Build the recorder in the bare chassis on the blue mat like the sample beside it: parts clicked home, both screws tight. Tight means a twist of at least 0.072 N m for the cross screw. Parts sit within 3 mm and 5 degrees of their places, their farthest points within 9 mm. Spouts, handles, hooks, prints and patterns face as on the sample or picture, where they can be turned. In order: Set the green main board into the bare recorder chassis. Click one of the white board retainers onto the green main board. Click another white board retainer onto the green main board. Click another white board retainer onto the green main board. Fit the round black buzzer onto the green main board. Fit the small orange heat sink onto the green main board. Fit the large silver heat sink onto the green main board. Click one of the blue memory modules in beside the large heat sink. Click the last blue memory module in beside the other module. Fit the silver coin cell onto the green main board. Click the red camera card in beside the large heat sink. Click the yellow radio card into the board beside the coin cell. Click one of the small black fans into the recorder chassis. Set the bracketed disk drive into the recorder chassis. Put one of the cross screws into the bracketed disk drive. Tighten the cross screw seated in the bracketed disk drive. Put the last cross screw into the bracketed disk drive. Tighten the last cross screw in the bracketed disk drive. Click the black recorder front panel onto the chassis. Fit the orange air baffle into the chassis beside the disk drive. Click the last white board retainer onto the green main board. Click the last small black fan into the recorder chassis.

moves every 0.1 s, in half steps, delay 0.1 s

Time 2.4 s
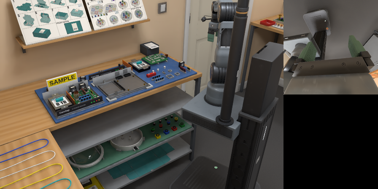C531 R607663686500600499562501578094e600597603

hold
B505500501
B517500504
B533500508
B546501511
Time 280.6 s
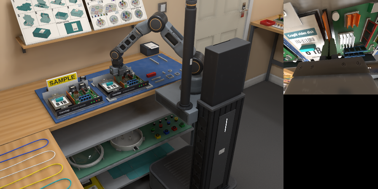C531 R453723660500600500583500556002e515619642

hold
hold
R500500500501500502500
hold
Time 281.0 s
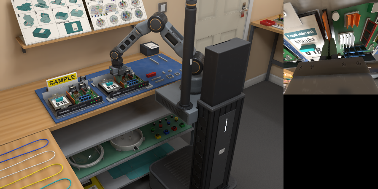C531 R453724660501600500583499556010e515619642

hold
hold
hold
hold
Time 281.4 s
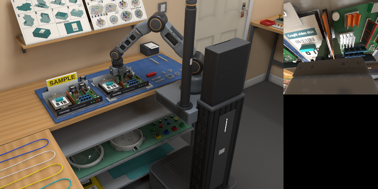C531 R453724660500600501583499556017e515619641

hold
R500486500
R503468501500500500540
R503444501500500500540
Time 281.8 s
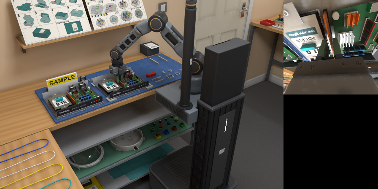C531 R453720660500600501583499556017e517617641

R500424500500500500540
R500410500500500500540
R500410500500500500540
R500418500499500498534
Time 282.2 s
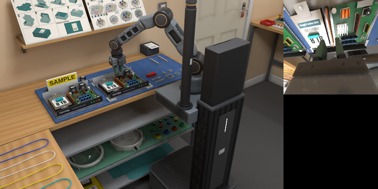C531 R453702660500600501583500556035e525611639

R500432500
R500454500500500500500
R500472500
R500488500
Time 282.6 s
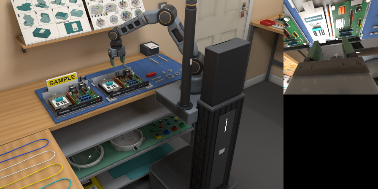C531 R453691660500600501583500556060e528608638

hold
hold
B500500502
B498500509
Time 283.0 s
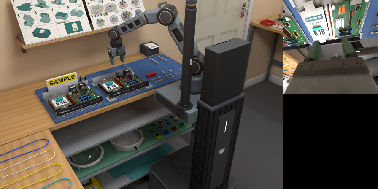C531 R453691660500600501583499556060e528608637

B496500519
B494500531
R499498498 B492500541
B489500550
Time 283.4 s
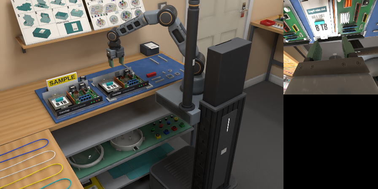C531 R451691648500600500578500562060e528608632

R501500497 B487499558
B486499566
B485499572
B484499576
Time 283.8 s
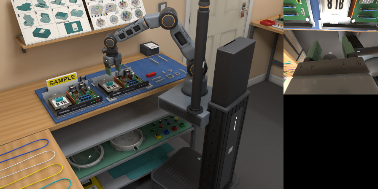C531 R450691619500600501565499576060e529608618

B484499580
B483498582
R500500500 B482498583
B483498581
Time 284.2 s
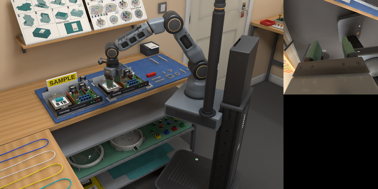C531 R458691583500600501545499589060e534608600

B484498578
R498500501 B484498573
B485499567
B487499561
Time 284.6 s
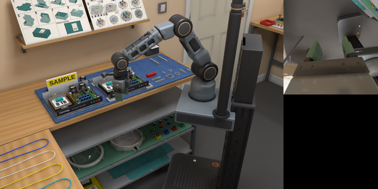C531 R472690552500600501524499597060e543608586

B488499554
R499500503 B490499546
B492499535
B494499526
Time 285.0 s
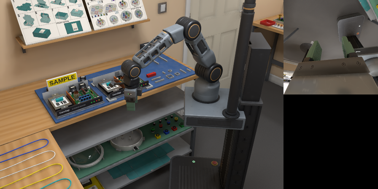C531 R485690534500600501510499600060e550608578

B496499515
R498500501 B499499506
R497500502 B501499504
B503499509
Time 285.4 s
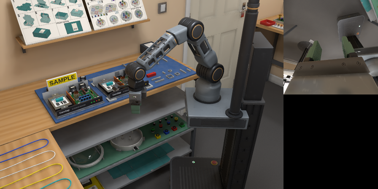C531 R487690531500600501507499600060e551608577

B504500518
B505500526
R502500499 B507500533
B508500538
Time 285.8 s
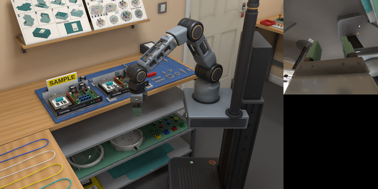C531 R490690524500600500500500600060e551608573

B510500545
B511500550
B512500556
B513500562
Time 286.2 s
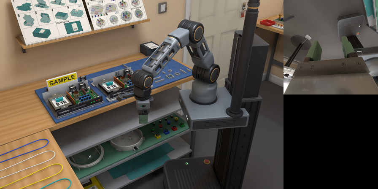C531 R497691508500600500485499599060e550608567

R502500499 B514500567
B515501572
B516501576
B517501579
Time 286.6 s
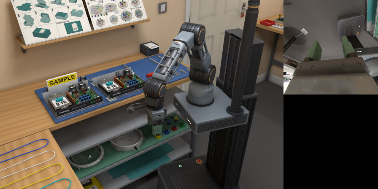C531 R512691489500600500465499594060e552608557

B518501581
B518501585
B518501587
R502498499 B519501588
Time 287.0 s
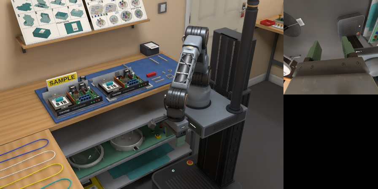C531 R534691471499600500444499583060e556608546

B519502588
B518502588
R501500502 B518502587
B518502584
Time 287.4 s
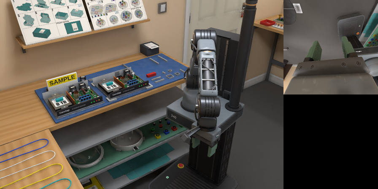C531 R562690458499600500424499565060e563608536

B518502582
B518502579
R500500500 B517501576
B516501572
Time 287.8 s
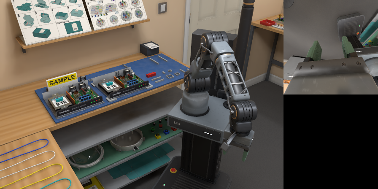C531 R589690452499600500411499545060e572608529

B514501568
B514501564
B513501557
B512501552
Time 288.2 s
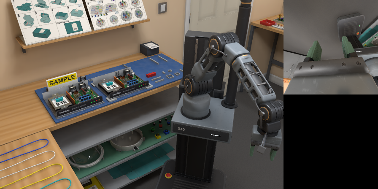C531 R612690452499600500404499527060e580608524

B510501546
R498500501 B508501540
R497500499 B507501534
B506501527
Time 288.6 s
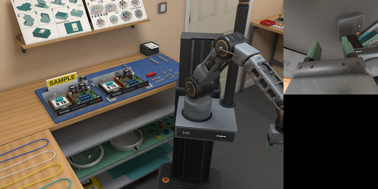C531 R626691455499600500401499515060e586608523

B505501520
B503501513
R497500499 B502501506
B501501500
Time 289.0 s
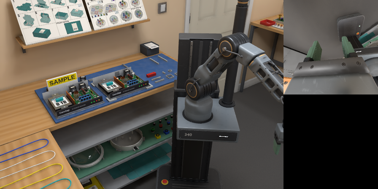C531 R631691457499600500401499510060e588608522

B501501495
B503501490
B505500485
B506500480
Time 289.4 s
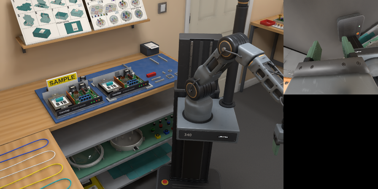C531 R628691454499600500401499513060e587608520

B507500475
B509500471
R499500498 B511500466
B512500462
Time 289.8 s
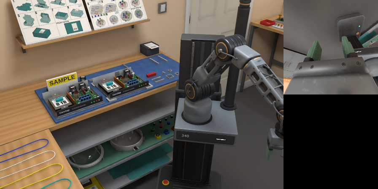C531 R618691445499600500402499521060e582608515

B513500458
B515500454
B516500449
R497500499 B518500444
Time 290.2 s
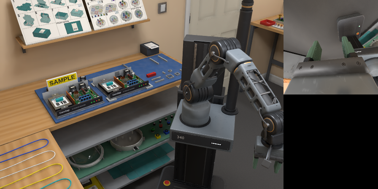C531 R600691433499600500406499533060e573608507

B519499440
B520499436
B521499432
B522499430
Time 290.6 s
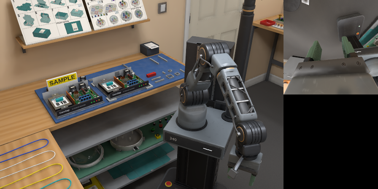C531 R573690421499600500413499550060e560608499

B523498426
B524498423
B524498421
B525498420
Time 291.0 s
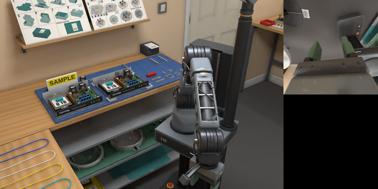C531 R538691413499600500426499567060e542608492

B526498417
R497500499 B527497416
B527497415
R498500501500502500500 B528497415
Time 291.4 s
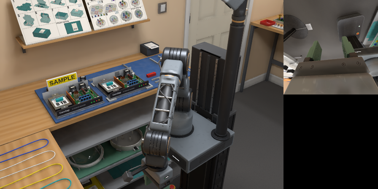C531 R497691414499600500445499584060e521608489

B528497414
B528497413
B528497413
B529497414
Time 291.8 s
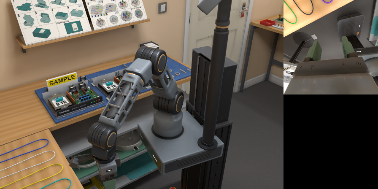C531 R456691426500600501470499595060e498608492

B529497415
B529497415
B528497416
B527497417
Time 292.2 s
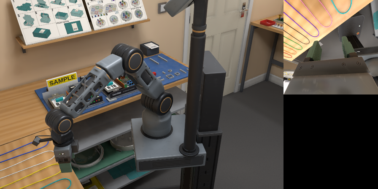C531 R418691448500600501496499600060e477608500

B527497418
B527497419
B527497420
B526497422
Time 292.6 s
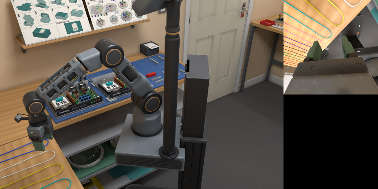C531 R389691478500600501521499598060e459608514

B526497424
B525497427
B524497429
B523497432
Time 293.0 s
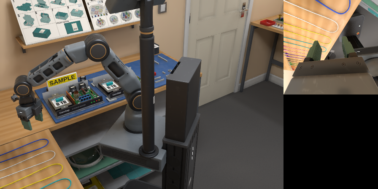C531 R370691511500600501544499590060e446608530

R502498499 B522497434
B521498437
B519498441
B518498444
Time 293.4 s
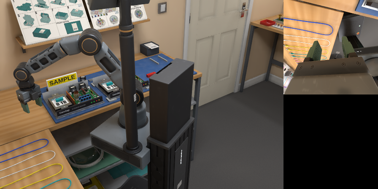C531 R360690542500600501561499579060e438608545

B518498446
B517498451
R500500500 B515498455
B513498459
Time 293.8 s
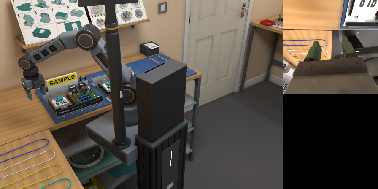C531 R356690568500600501573499569060e434608559

R501500497500498500500 B512498462
R500500500 B511498466
R500500500 B510498471
B509498476
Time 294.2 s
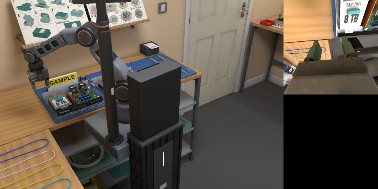C531 R357691586500600500579499561060e433608568

B507498480
B505498483
R501498497 B504498487
B502498490
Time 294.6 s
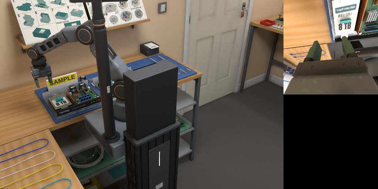C531 R357690595500600500582499557060e433608573

hold
hold
R500500500
hold
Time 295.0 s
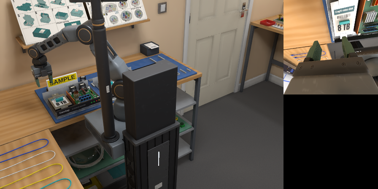C531 R357690595500600500583499556060e433608573

hold
hold
hold
hold
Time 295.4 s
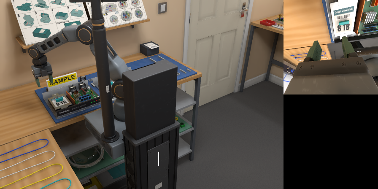C531 R357690596500600500583499556060e433608573

R498502508500486500464 B500500500
R494504520500470500500
R490508537501452497500
R488510545500436496500
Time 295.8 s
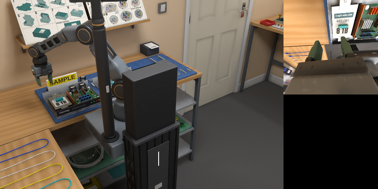C531 R356691600501600501569499573045e431610575

R486510551500426496500
R486510553499424498500
R486510553499424498500
R485510552501424497500
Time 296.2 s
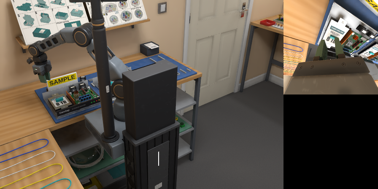C531 R353693611503600500520499598024e425615581

R485510552501424497500
R485512552501424497500
R487510552501424497500
R486510551501424497500
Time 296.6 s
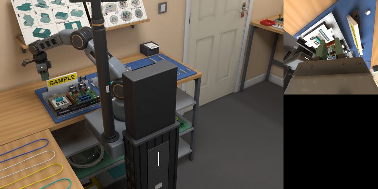C531 R349696622504600502463500593024e421621586

R485510552502424499500
R484512554504424500500
R484510554510424501500
R484510554513426502500
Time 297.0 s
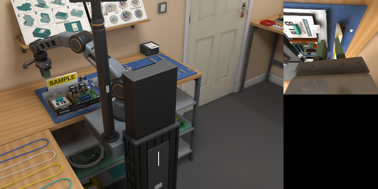C531 R346698634502600507418498558024e417628591

R485510552515426502500
R485510552515424502500
R485512549519424500500
R485516544521428499500
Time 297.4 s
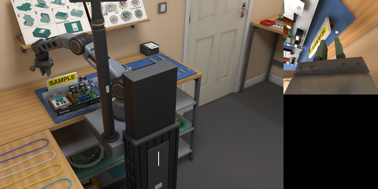C531 R342701645494598518400493504024e416631595

R489526535519442500500
R491534531517458501500
R492538529515466502500
R491538527513468499500
